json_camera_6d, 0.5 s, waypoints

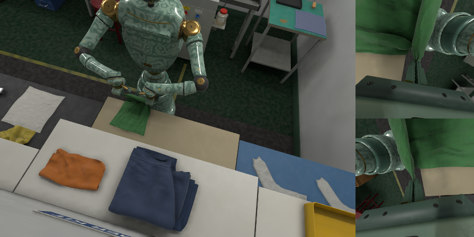R -371 -168 1305, -6 31 95, -27 91 -31, 2. L -169 -107 1327, -5 31 95, 28 -91 31, 3. Base. Camera 1198, 10 -45 -89
{"right": {"position": [-0.371, -0.168, 1.305], "rotation": [0.962, 0.272, -0.031, -0.267, 0.911, -0.313], "gripper": 0.002}, "left": {"position": [-0.169, -0.107, 1.327], "rotation": [-0.960, -0.279, 0.040, 0.277, -0.911, 0.306], "gripper": 0.003}, "base": [0.000, 0.000, 0.000]}

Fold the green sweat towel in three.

{"right": {"position": [-0.382, -0.134, 1.297], "rotation": [0.963, 0.269, -0.030, -0.265, 0.911, -0.316], "gripper": 0.002}, "left": {"position": [-0.178, -0.081, 1.320], "rotation": [-0.960, -0.278, 0.040, 0.277, -0.911, 0.307], "gripper": 0.001}, "base": [0.000, 0.000, 0.000]}
